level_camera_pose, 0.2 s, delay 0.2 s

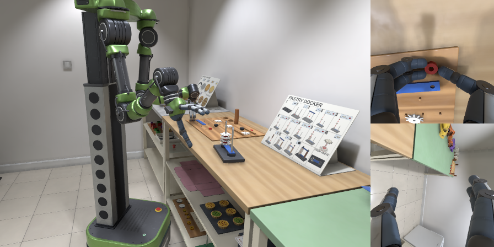R 40 255 872, 60 45 -66, 31 -89 -33, 126, tips 0 -75 146, 12 74 147, -12 74 147. L 50 474 1805, 0 100 -2, -11 2 99, 19, tips 0 19 129, 12 -17 131, -12 -17 131. Base. Camera 482, 0 26 96, 100 -1 0
R510564468560545434531411467126t500500500i500500500m500500500 L512618701500600498489502599019t500500500i500500500m500500500 B500500500

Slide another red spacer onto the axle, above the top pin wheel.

L512619701500600498489502599013t500497499i500503500m500503500
